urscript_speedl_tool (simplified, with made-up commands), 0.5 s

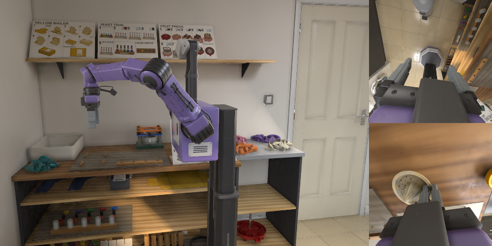R 64 483 2058, 0 100 0, 98 0 19, 10. L -389 209 1175, 0 100 0, -18 0 98, 94. Base. Camera 1417, 0 17 98, 100 0 0

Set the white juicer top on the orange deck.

right: speedl(in_tool([0.066, -0.132, -0.168, 0.00, 0.00, 0.00]), a=5)
right: rq_move(255)
left: speedl(in_tool([0.000, 0.000, 0.000, 0.00, 0.00, 0.00]), a=5)
left: rq_move(0)
set_base([0.000, 0.000, 0.000])
